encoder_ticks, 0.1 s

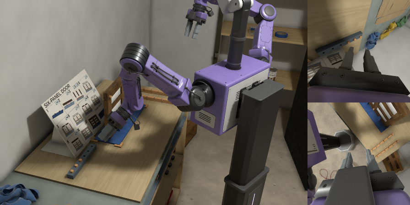R joints 156 43 61 100 3 -105 -6, 401 -122 1345, 0 34 -94, 100 0 0, 40. L joints 153 39 -7 136 -90 -86 116, 360 474 1010, 11 76 -65, -34 64 69, 30. Torso joints 829. Base. Camera -711 1219 1924, 62 -61 -49, -69 -72 3
3818,2542,2739,3190,2079,850,1982,40,3785,2493,1970,3592,1019,1068,3373,30,829,0,0,2048

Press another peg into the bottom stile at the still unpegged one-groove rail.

3818,2542,2739,3191,2078,851,1982,40,3849,2559,1898,3534,1017,1137,3498,30,830,0,0,2048
